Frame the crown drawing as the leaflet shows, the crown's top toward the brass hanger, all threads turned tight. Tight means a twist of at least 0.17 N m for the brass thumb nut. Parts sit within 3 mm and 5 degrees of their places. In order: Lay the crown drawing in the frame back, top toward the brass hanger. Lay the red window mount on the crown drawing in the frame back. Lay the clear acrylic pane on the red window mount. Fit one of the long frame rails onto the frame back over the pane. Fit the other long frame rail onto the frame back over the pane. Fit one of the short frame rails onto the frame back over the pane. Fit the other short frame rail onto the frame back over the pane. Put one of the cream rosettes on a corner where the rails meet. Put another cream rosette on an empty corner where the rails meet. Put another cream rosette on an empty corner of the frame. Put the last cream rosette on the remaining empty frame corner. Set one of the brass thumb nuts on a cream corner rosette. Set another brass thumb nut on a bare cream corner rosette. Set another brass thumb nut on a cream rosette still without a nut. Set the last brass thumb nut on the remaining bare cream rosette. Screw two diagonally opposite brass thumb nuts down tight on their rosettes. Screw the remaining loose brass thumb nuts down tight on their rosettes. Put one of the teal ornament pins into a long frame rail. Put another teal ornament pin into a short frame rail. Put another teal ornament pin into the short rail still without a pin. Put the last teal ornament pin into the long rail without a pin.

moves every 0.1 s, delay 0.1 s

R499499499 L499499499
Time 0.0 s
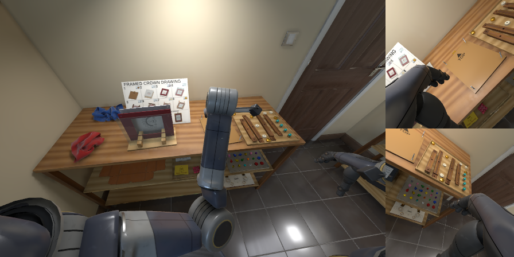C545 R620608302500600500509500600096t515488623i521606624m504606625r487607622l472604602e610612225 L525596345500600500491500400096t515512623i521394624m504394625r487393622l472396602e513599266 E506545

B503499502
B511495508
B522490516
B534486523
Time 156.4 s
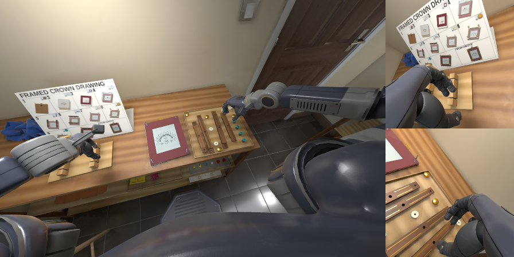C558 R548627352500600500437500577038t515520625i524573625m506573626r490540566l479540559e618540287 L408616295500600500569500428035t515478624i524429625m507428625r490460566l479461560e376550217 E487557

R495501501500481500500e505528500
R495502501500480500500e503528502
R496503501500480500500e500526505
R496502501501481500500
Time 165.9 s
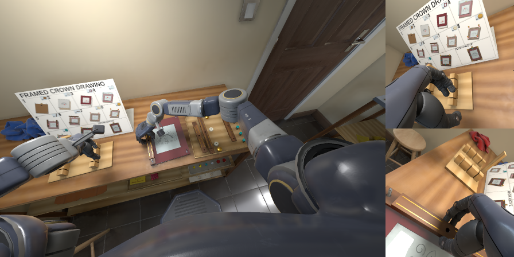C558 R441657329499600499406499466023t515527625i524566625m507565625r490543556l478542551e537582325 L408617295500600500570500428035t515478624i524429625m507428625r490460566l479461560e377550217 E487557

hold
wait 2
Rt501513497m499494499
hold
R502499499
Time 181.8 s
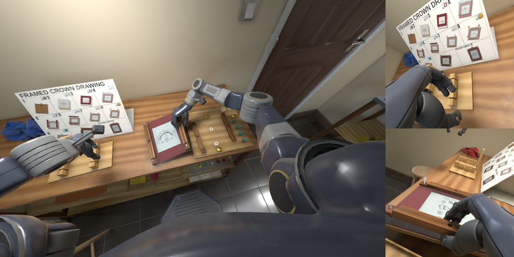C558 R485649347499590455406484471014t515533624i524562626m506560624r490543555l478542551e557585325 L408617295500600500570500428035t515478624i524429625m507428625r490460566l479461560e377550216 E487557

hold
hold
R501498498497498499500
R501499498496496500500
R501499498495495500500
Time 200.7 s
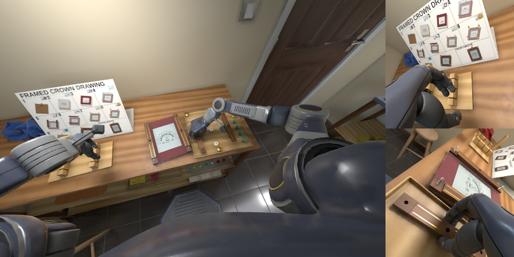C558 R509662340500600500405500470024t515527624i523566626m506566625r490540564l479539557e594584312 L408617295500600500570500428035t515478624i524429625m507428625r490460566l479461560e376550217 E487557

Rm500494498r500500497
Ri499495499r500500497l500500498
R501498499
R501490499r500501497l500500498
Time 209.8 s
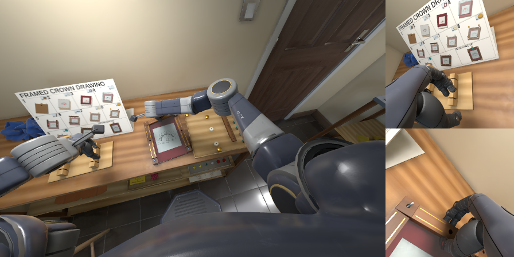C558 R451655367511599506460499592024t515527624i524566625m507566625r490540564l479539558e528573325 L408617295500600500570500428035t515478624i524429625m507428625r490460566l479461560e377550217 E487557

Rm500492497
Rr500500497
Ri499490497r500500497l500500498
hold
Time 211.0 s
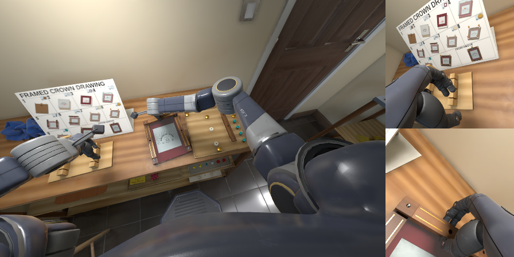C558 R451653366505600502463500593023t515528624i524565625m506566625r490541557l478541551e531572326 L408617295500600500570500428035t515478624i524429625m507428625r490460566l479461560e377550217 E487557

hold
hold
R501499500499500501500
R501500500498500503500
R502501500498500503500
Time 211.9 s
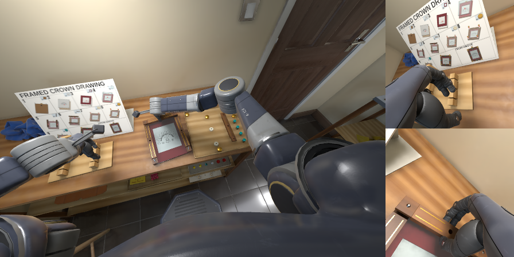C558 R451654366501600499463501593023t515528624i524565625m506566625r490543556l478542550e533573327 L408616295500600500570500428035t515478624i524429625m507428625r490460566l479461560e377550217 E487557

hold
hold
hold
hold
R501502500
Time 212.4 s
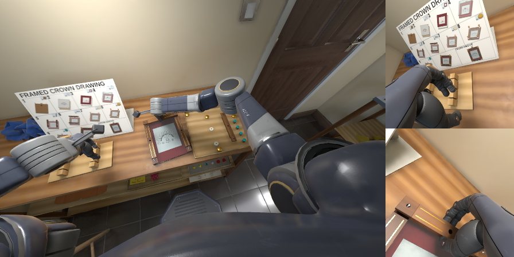C558 R451654366500600499463501593023t515528624i524565625m506566625r490543556l478542550e534573327 L408616295500600500570500428035t515478624i524429625m507428625r490460566l479461560e377550217 E487557

R501505501499500500500
R501506501
R501506500500500501500
R501506500
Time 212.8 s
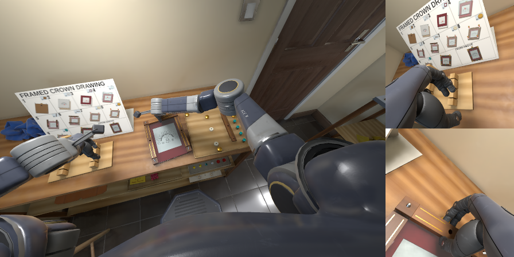C558 R451657367500600498463502593023t515527624i524565625m506565625r490543556l478542550e533574327 L408616295500600500570500428035t515478624i524429625m507428625r490460566l479461560e377550217 E487557

R502504500
R501502500
hold
hold
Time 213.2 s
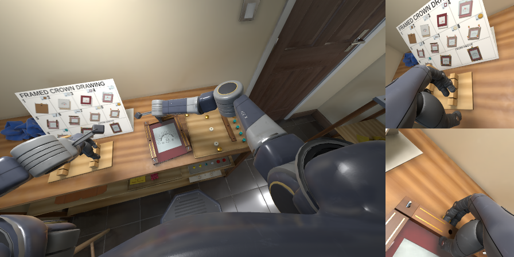C558 R451659367499600498463501593023t515527624i524565625m506565625r490543556l478542550e533576326 L408616295500600500570500428035t515478624i524429625m507428625r490460566l479461560e377550217 E487557

hold
Rt501510498i499495499m500497499
Rt500501500i500500501m500499500
Rt500499500i500502500m500502500
R501499499t500498500i500503500m500503500
Rt500497500i500504500m500504500
Rt500495500i500506500m500505500r500499502l500499501
Rr500497503l501498505
Rt500498500r500498506l500499504
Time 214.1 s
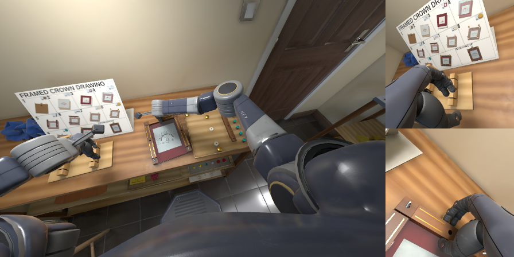C558 R451658367499600498463501593032t515523625i524570626m506570625r490543556l478542551e533576326 L408616295500600500570500428035t515478624i524429625m507428625r490460566l479461560e377550217 E487557

Rm500502501r500499504l501498504
Rl501499504
R501496499r500500502l501499504
R501489499r500500502
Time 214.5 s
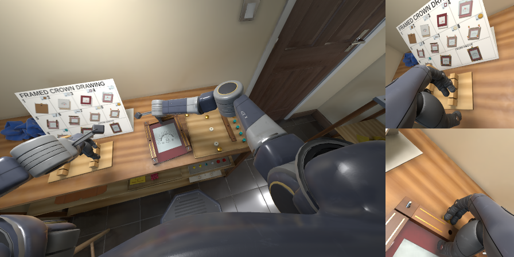C558 R451658367499600498463501593037t515521625i524573625m506573625r490541561l479539556e533576326 L408616295500600500570500428035t515478624i524429625m507428625r490460566l479461560e377550217 E487557

R501482499r500500502
R502477500r500500502l500500501
R506480499500499500500r500500502l500500501e509488504
R514487498500495500500r500500502e517490505
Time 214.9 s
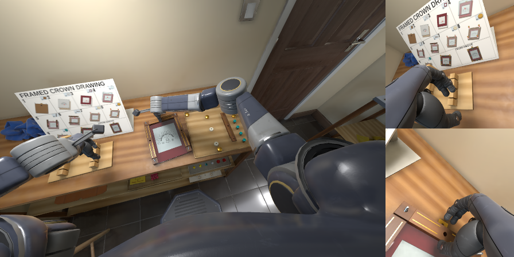C558 R451652367499600498463501593037t515521625i524573625m506573626r490541564l479539559e535572327 L408616295500600500570500428035t515478624i524429625m507428625r490460566l479461560e377550217 E487557

R525492497500491500500e530492506
R535492496500487500500e542490506
R543492495500484500500e551490503
R547491495500482500500e554489499
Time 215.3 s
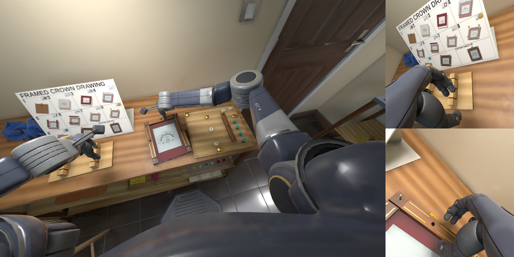C558 R459648366500600499454501589037t515521625i524573625m506573626r490541566l479539560e548568330 L408617295500600500570500428035t515478624i524429625m507428625r490460566l479461560e377550217 E487557

R547493495500482500500e552487495
R546495495500482500500e547486492
R546497495499482500500
R546498495499482500500
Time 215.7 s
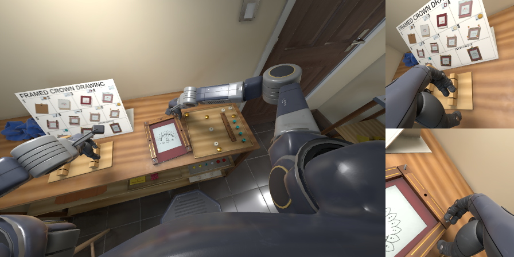C558 R480644364500600499430500571037t515521625i524573625m506573626r490541566l479539560e570562329 L408617295500600500570500428035t515478624i524429625m507428625r490460566l479461560e376550216 E487557

R547500495500481500500
R547500495500481499500
R546500494500481499500
R546499494500481500500
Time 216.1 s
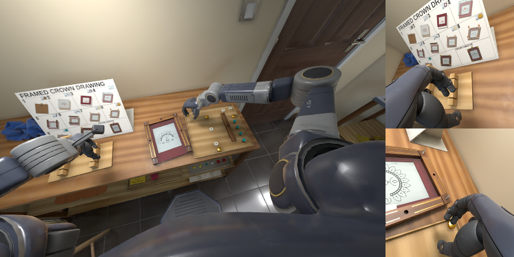C558 R498644363500600499415500553037t515521625i524573625m506573626r490541566l479539560e589561321 L408617295500600500570500428035t515478624i524429625m507428625r490460566l479461560e376550217 E487557

R546500495500481500500e530522473
R546500495500481500500e523520475
R546501495500481500500e518517478
R546502495500481500500e514513481
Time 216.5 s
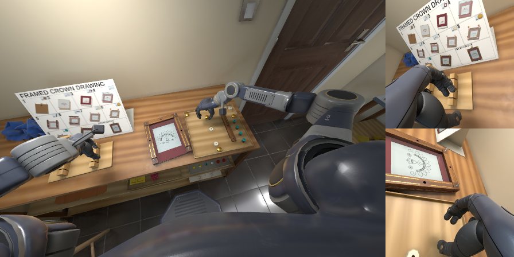C558 R521644362500600499403500525037t515521625i524573625m506573626r490541566l479539560e602571310 L408617295500600500570500428035t515478624i524429625m507428625r490460566l479461560e376550217 E487557

R545502495500482500500e510509486
R545502495500482500500e507505490
R542503496500483500500e504503494
R537504496500485500500
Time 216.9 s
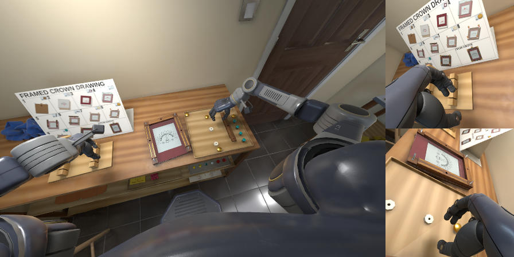C558 R538645360500600500400500501037t515521625i524573625m506573626r490541566l479539560e608575302 L408616295500600500570500428035t515478624i524429625m507428625r490460566l479461560e376550217 E487557

R529505496500488499500
R520506498500491499500
R512507499500495499500
R505508499
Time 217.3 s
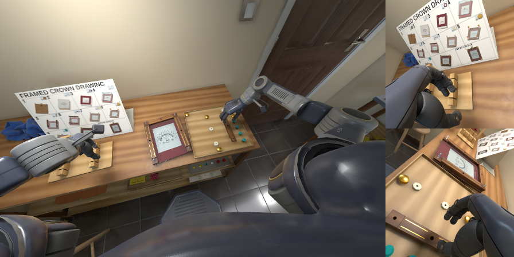C558 R553647359500600500402500479037t515521625i524573625m506573626r490541566l479539560e608576301 L408616295500600500570500428035t515478624i524429625m507428625r490460566l479461560e376550217 E487557

R501507498
hold
R500500499
hold
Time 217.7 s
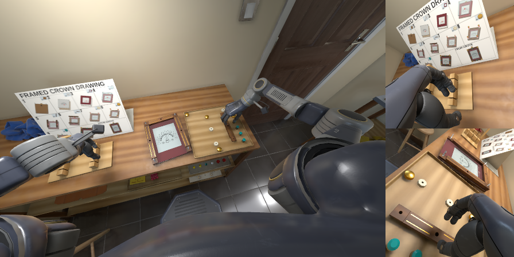C558 R555650359500600499402500478037t515521625i524573625m506573626r490541566l479539560e608578301 L408616295500600500570500428035t515478624i524429625m507428625r490460566l479461560e376550217 E487557

hold
R500506500501499500500
R500513500e496505502
R499516499e495506502
R500516499e495508502
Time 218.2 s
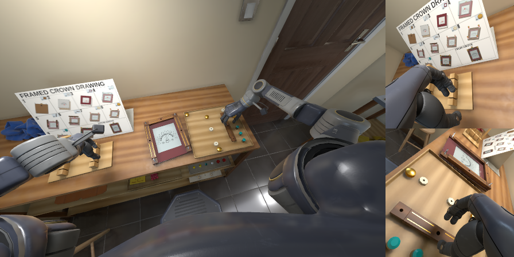C558 R555652359500600500403500477037t515521625i524573625m506573626r490541566l479539560e607579302 L408616295500600500570500428035t515478624i524429625m507428625r490460566l479461560e376550217 E487557

R500516499e495509501
R500514499e495508502
R500510499e496506501
R500507499e497504501
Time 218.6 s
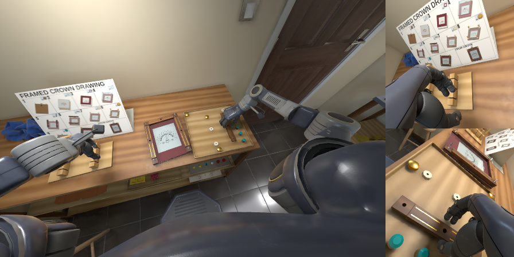C558 R555660359500600500403500477037t515521625i524573625m506573626r490541566l479539560e605582302 L408616295500600500570500428035t515478624i524429625m507428625r490460566l479461560e376550217 E487557

Re498502501
hold
Rt500505500i500496500m500495500
Rt500506500i500495500m500494500
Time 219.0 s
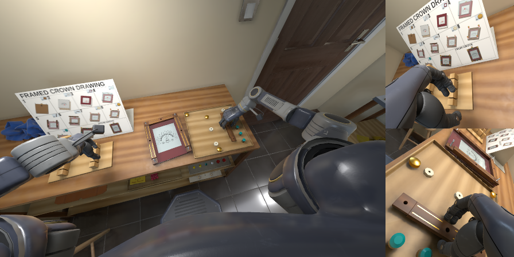C558 R555662359500600500403500477037t515521625i524573625m506573626r490541566l479539560e605584302 L408617295500600500570500428035t515478624i524429625m507428625r490460566l479461560e376550217 E487557

Rt500506500i500495500
Rt500505500i500495500m500494500
Rt500505500i500495500m500494500
Rt500501500i500499500m500499500
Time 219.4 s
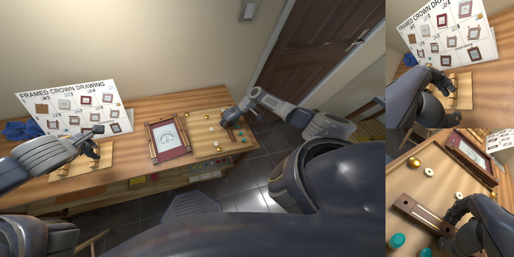C558 R555662359500600500403500477027t515526625i524568625m506568626r490541566l479539560e605584302 L408617295500600500570500428035t515478624i524429625m507428625r490460566l479461560e376550217 E487557

Rt500508498i499497499m500497498l500500499
Rt501515496i499495498m500495497r500500497l501500497
R500500499500500501500t501519494i499492497m499492496
hold
Rt501518495i499491498m499490497r500500497l501501497
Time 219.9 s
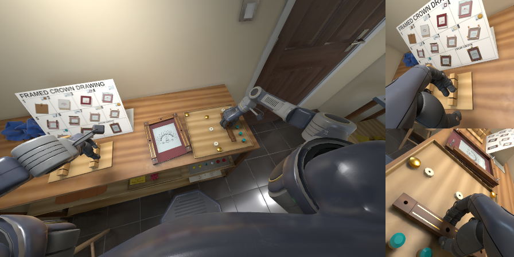C558 R555662359500600500403500477023t515528625i524566625m507566625r490541563l479539557e604584302 L408617295500600500570500428035t515478624i524429625m507428625r490460566l479461560e376550217 E487557

hold
Rr500500497
R500498500r500500497l500500498
R501490500
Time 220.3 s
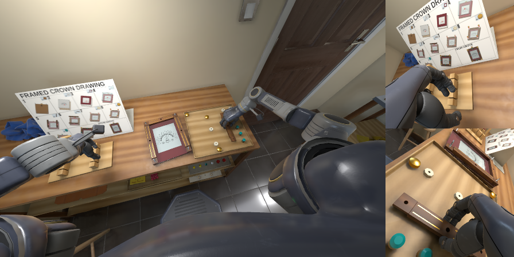C558 R554662359499600500403499477023t515528624i524566625m506566626r490540560l480540554e605584302 L408617295500600500570500428035t515478624i524429625m507428625r490460566l479461560e376550217 E487557

R500481499
R498476497r499501498l500501498e507486499
R496476496
R492481494500504500500
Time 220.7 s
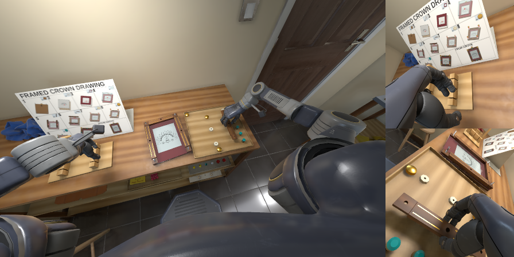C558 R554655359499600500403499477023t515528625i524566625m506566626r490541558l479540553e607580301 L408617295500600500570500428035t515478624i524429625m507428625r490460566l479461560e376550217 E487557

R486487491500509500500r500501499l500501499
R477490486500513500500
R469491481500516500500e510493489
R465492479500518500500r500501499e509489492
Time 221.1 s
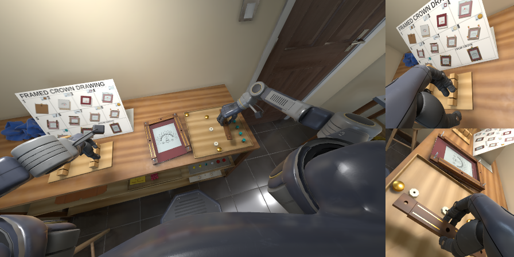C558 R548649355500600500401500489023t515528625i524566625m506566626r490542557l478541551e610578297 L408617295500600500570500428035t515478624i524429625m507428625r490460566l479461560e376550217 E487557

R464494478500519500500e507488495
R464496477500519500500
R464497478500518500500
R466498480500517500500
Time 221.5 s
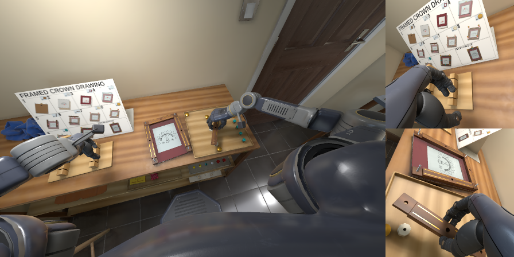C558 R531646345501600500402501519023t515528625i524566625m506566626r490543556l478542551e614572296 L408616296500600500570500428035t515478624i524429625m507428625r490460566l479461560e376550217 E487557

R468499480500517501500
R469499480500516501500e491502512
R468499480500516501500e491526505
R467499480500517501500
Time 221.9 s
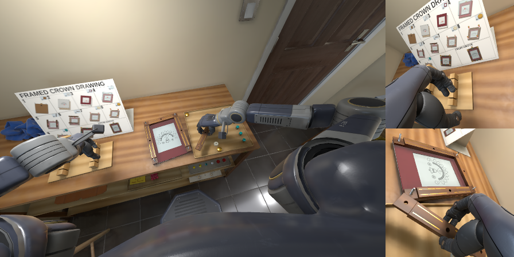C558 R517646336501600500409500542023t515528625i524566625m506566626r490543556l478542551e611567302 L408616296500600500570500428035t515478624i524429625m507428625r490460566l479461560e376550217 E487557

R466499480500518500500
R465499480501519500500
R464499481501520500500
R464499480501519500500
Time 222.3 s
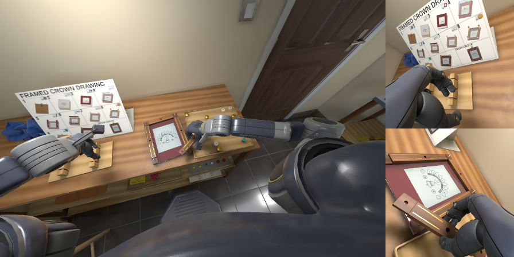C558 R503646328500600500421500562023t515528625i524566625m506566626r490543556l478542551e602588302 L408617296500600500570500428035t515478624i524429625m507428625r490460566l479461560e376550217 E487557

R464500479500519500500e450539509
R465500479500519500500e447533508
R467501480501517500500e446528504
R471501482501515500500e451522500
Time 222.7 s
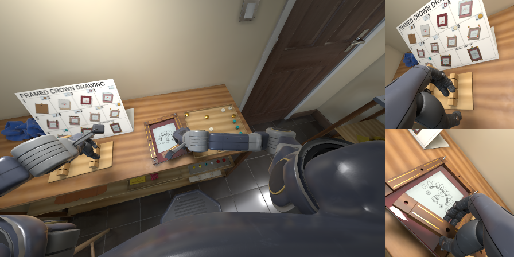C558 R488646319500600500442500582023t515528625i524566625m506566626r490543556l478542551e581606304 L408617296500600500570500428035t515478624i524429625m507428625r490460566l479461560e376550217 E487557

R477501485500513500500e459516499
R483501488500510500500e469510499
R489500492500506500500
R494500495500503500500
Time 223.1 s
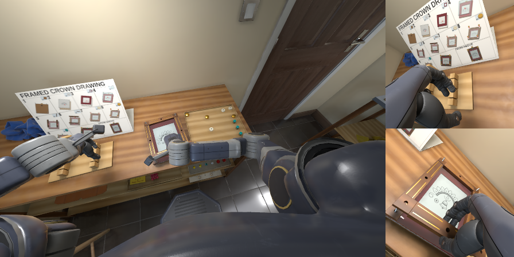C558 R477647312500600500460500592023t515528625i524566625m506566626r490543556l478542551e564614304 L408617296500600500570500428035t515478624i524429625m507428625r490460566l479461560e377550217 E487557

hold
hold
hold
R501504499500499501500
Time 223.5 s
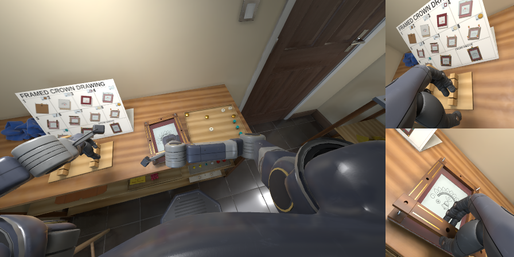C558 R475647311500600500462500592023t515528625i524566625m506566626r490543556l478542551e560615304 L408617296500600500570500428035t515478624i524429625m507428625r490460566l479461560e376550217 E487557

R501509499
R502510500
R502507500
R501504500
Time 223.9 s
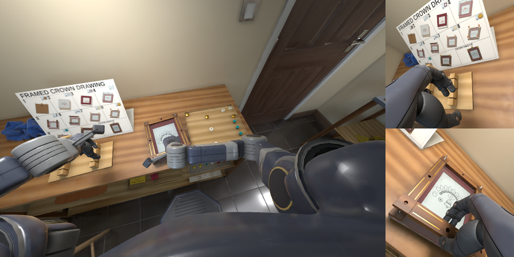C558 R476651311500600500461500592023t515528625i524566625m506566626r490543556l478542551e562615302 L408617296500600500570500428035t515478624i524429625m507428625r490460566l479461560e376550217 E487557

R501501499
hold
hold
R501501499
R501503499
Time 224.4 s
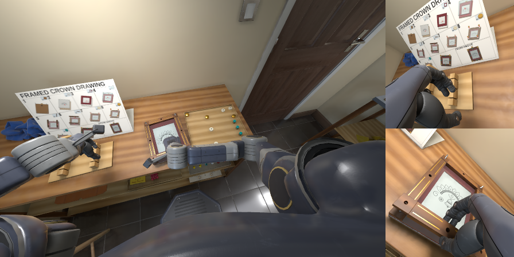C558 R475652311500600500461500592023t515528625i524566625m506566626r490543556l478542551e562616302 L408617296500600500570500428035t515478624i524429625m507428625r490460566l479461560e377550217 E487557

R501504499
R501504499
R501504499
R501503499
